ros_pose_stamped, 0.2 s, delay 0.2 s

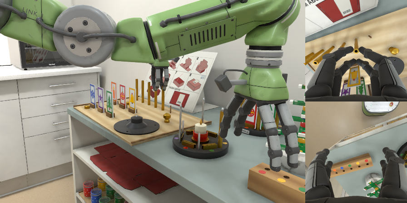R 484 -331 148, 0 0 -100, 0 100 0, 126, tips 18 -74 147, 18 74 147, -18 74 147, -18 -74 147. L 560 379 117, 0 0 -100, -4 -100 0, 12, tips 18 13 146, 18 -14 147, -18 -6 147, -18 8 147. Base. Camera 145 -712 353, 32 91 -25, 94 -33 1
right_pose: {position: {x: 0.4843, y: -0.3305, z: 0.1476}, orientation: {x: 0.000, y: -1.000, z: 0.000, w: 0.001}}
right_gripper: {position: 0.1261}
right_thumb: {thumb_x: 0.0184, thumb_y: -0.0738, thumb_z: 0.1467}
right_index: {index_x: 0.0184, index_y: 0.0737, index_z: 0.1467}
right_middle: {middle_x: -0.0184, middle_y: 0.0737, middle_z: 0.1467}
right_ring: {ring_x: -0.0184, ring_y: -0.0737, ring_z: 0.1467}
left_pose: {position: {x: 0.5602, y: 0.3786, z: 0.1166}, orientation: {x: -1.000, y: 0.022, z: 0.002, w: 0.000}}
left_gripper: {position: 0.0119}
left_thumb: {thumb_x: 0.0183, thumb_y: 0.0134, thumb_z: 0.1464}
left_index: {index_x: 0.0184, index_y: -0.0144, index_z: 0.1467}
left_middle: {middle_x: -0.0184, middle_y: -0.0061, middle_z: 0.1473}
left_ring: {ring_x: -0.0184, ring_y: 0.0075, ring_z: 0.1472}
base: {forward: 0.0000, left: 0.0000, turn_left: 0.000}

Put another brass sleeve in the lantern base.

right_pose: {position: {x: 0.4843, y: -0.3303, z: 0.1477}, orientation: {x: 0.000, y: -1.000, z: 0.000, w: 0.001}}
left_gripper: {position: 0.0000}
left_thumb: {thumb_x: 0.0182, thumb_y: -0.0011, thumb_z: 0.1399}
left_index: {index_x: 0.0184, index_y: 0.0066, index_z: 0.1370}
left_middle: {middle_x: -0.0184, middle_y: 0.0162, middle_z: 0.1350}
left_ring: {ring_x: -0.0184, ring_y: -0.0141, ring_z: 0.1349}
base: {forward: 0.0001, left: 0.0000, turn_left: 0.000}
